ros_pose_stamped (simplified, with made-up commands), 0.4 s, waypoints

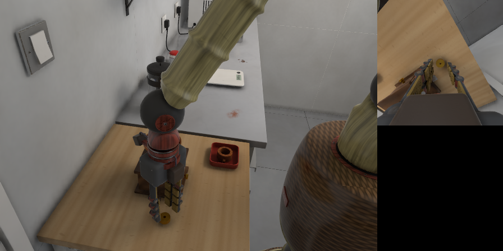R 539 156 50, -1 0 -100, 61 79 -1, 39. Camera 465 588 608, 5 -81 -58, -99 -9 4
pose: {position: {x: 0.5391, y: 0.1559, z: 0.0497}, orientation: {x: -0.322, y: -0.947, z: 0.003, w: 0.004}}
gripper: {position: 0.0395}

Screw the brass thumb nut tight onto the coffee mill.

pose: {position: {x: 0.5402, y: 0.1563, z: 0.0237}, orientation: {x: -0.322, y: -0.947, z: 0.002, w: 0.001}}
